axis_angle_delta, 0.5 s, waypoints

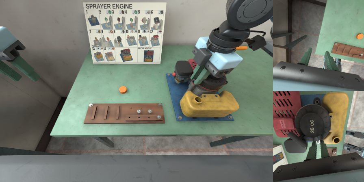R 456 -213 132, 0 0 -100, -98 -21 0, 14. L 414 320 188, 0 1 -100, 0 -100 -1, 44. Base. Head 0 54. Camera 212 0 397, 58 0 -81, 0 -100 0

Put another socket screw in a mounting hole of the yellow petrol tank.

right position: -0.9 2.2 1.9; rotation: 0.00 0.01 1.00 5.3
base: 0.0 0.0 0.0
